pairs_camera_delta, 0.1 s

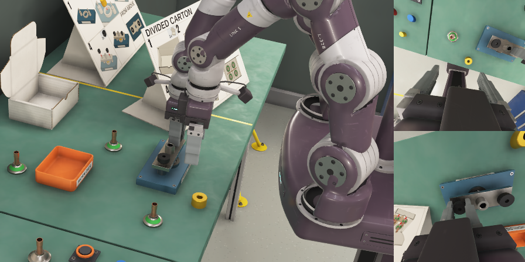R -51 16 1648, -12 84 52, -28 48 -83, 29. L -4 31 1396, -12 85 52, 13 -50 85, 94. Base. Camera 948, 12 -84 -52

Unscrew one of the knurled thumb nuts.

R: position x=+1 y=+1 z=-1 rotation rx=-0.1 ry=+0.4 rz=+0.2 grip=+15 | L: position x=+0 y=+0 z=+0 | base forward=+0 left=+0 turn_left=+0.0
